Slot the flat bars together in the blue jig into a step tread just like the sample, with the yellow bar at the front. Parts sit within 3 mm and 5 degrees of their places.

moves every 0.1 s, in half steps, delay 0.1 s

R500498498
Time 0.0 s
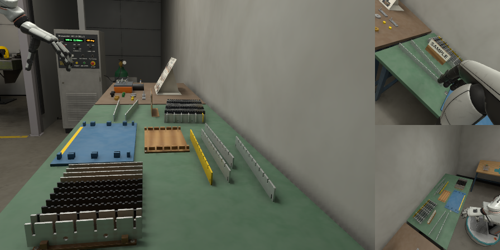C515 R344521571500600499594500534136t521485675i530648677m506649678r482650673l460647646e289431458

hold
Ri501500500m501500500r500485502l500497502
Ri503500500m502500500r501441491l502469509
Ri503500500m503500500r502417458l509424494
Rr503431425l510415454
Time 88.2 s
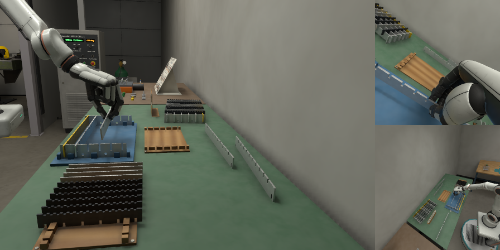C515 R429555492513599503598487514000t521556676i534575678m508576677r486561580l469559572e315434513

R460508513500500510500
R477510508
R490508502
hold
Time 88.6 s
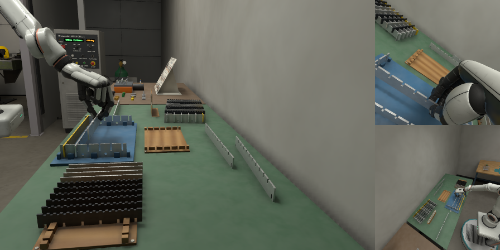C515 R421557495508600502599492514000t521556676i534576678m508576677r486561580l469559572e309432515

hold
hold
hold
hold
hold
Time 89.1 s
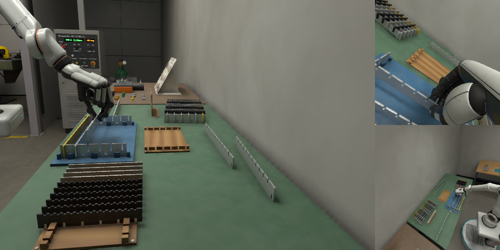C515 R421557495508600502599492514000t521556676i534576678m508576677r486561580l469559572e309432515

R500500500
hold
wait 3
R500500500
R500504500498498502500
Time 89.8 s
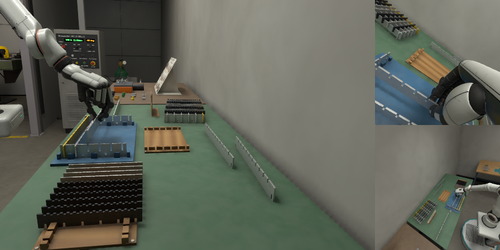C515 R421557495508600502599492514000t521556676i534576678m508576677r486561580l469559572e309432515

R500508500
R498510500
R498510500
R498510500
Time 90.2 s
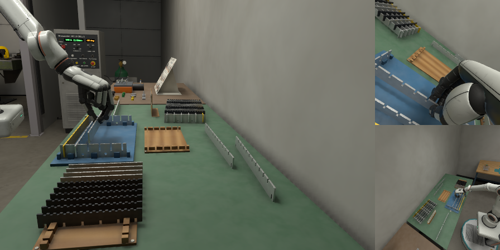C515 R421559495506600502599493515000t521556676i534576678m508576677r486561580l469559572e311433514

R496506501
R492502499
R489500498
R489500498
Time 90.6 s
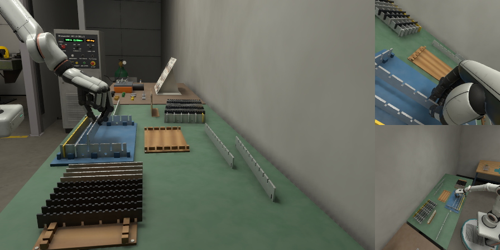C515 R421561494507600502599493515000t521556676i534576678m508576677r486561580l469559572e311433514

R492502499
R492502499
R494502499
R496504501
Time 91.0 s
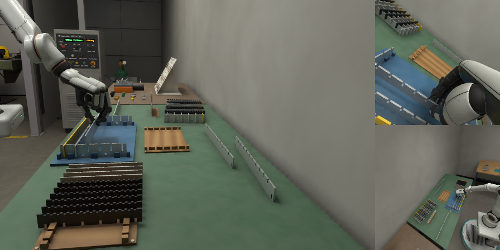C515 R419561494507600502599493515000t521555676i534575678m508576677r486561580l469559572e310433514

R500504502
R504502501
R506502501
R508502501
